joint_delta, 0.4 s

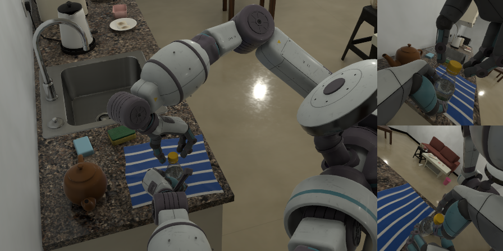R joints 164 -5 -108 80 -35 115 19, 565 168 224, 0 1 -100, -55 -84 0, 42, tips 21 26 153, 34 89 154, 9 89 154. L joints 14 101 22 138 90 -26 70, 568 174 108, -4 -74 -67, -100 6 0, 50, tips 20 -22 153, 30 -93 155, 6 -92 155. Torso joints 310. Camera 76 918 1085, 38 -66 -65, -88 -47 -4

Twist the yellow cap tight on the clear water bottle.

R506533580637225485104499t500501500i500500500m500500500 L502497499501497498501485t500478496i500510499m500511497
